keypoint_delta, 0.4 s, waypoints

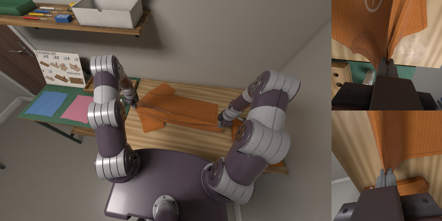R 362 736 345, 0 100 0, 23 0 97, 5. L -229 735 500, 0 100 0, -23 0 -97, 5. Base. Camera 1682, 0 85 53, 100 0 0

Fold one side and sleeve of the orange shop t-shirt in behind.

R510461532500499504496500495 L504461512502500502499500493 B500500500
